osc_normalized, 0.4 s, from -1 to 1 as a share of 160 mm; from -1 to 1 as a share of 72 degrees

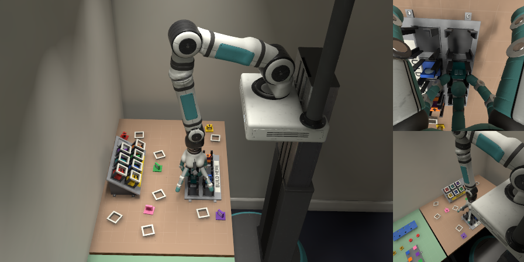R 343 59 901, 0 0 -100, 62 -78 0, 94, tips 0 -119 127, 111 -36 129, 15 21 147, 12 -17 93, -24 -9 148. Base. Camera 361 1300 2219, -1 -76 -65, -100 0 3

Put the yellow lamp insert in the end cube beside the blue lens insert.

[-0.054, -0.228, 0.321, 0.000, 0.000, 0.000, -0.19, 0.000, 0.000, 0.000, 0.000, 0.000, 0.000, 0.000, 0.000, 0.000, 0.000, 0.000, 0.000, 0.002, -0.002, -0.007, 0.000, 0.000, 0.000]
